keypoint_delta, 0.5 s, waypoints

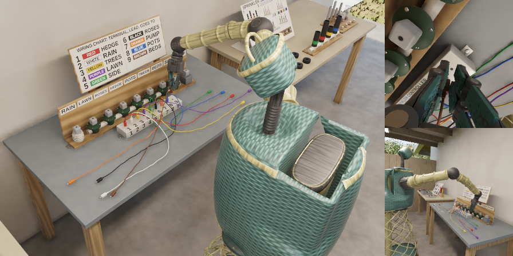R -46 1245 1798, -10 95 -29, 95 0 -32, 12. Base. Camera 1355, 3 65 76, 100 -5 0

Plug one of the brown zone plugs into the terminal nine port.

R500503499511499495489499503 B500500500
